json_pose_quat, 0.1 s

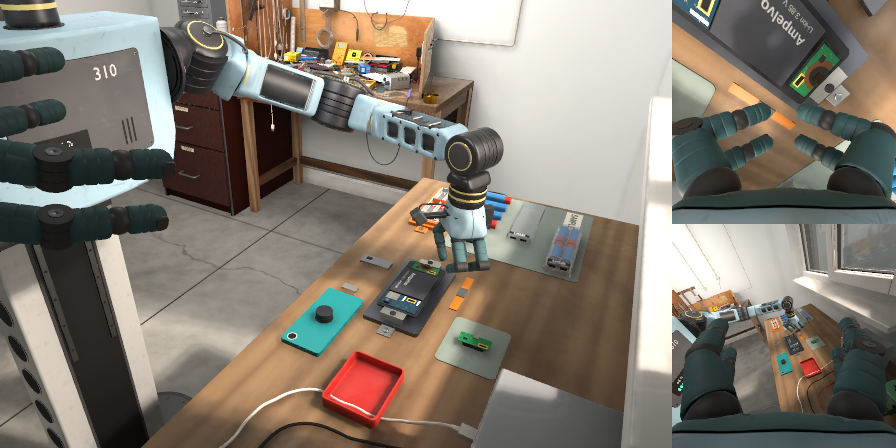R 454 -185 430, 14 98 -11, 94 -17 -28, 112, tips 19 -66 131, 19 66 131, -19 66 131, -19 -66 131. L 521 372 37, 0 0 -100, -67 75 1, 22, tips 19 19 109, 19 -19 109, -19 -19 109, -19 19 109. Base. Camera 740 -343 531, -48 73 -49, 83 55 1
{"right": {"position": [0.454, -0.185, 0.430], "rotation": [0.504, -0.628, -0.403, -0.435], "gripper": 0.112, "thumb": [0.019, -0.066, 0.131], "index": [0.019, 0.066, 0.131], "middle": [-0.019, 0.066, 0.131], "ring": [-0.019, -0.066, 0.131]}, "left": {"position": [0.521, 0.372, 0.037], "rotation": [0.001, 0.356, -0.934, -0.003], "gripper": 0.022, "thumb": [0.019, 0.019, 0.109], "index": [0.019, -0.019, 0.109], "middle": [-0.019, -0.019, 0.109], "ring": [-0.019, 0.019, 0.109]}, "base": [0.000, 0.000, 0.000]}

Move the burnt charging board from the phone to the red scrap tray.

{"left": {"position": [0.496, 0.380, 0.036], "rotation": [0.002, 0.539, -0.842, -0.003], "ring": [-0.019, 0.018, 0.108]}}
